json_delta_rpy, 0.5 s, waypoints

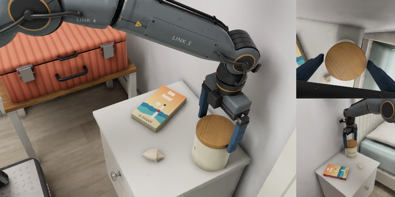R 816 -281 136, 0 0 -100, 0 -100 0, 128. Camera 401 -666 801, 32 63 -71, 89 -45 0

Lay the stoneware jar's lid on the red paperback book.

{"arm": {"rotation": {"roll": 0.0, "pitch": -0.1, "yaw": 0.0}, "grip": 0.82}}
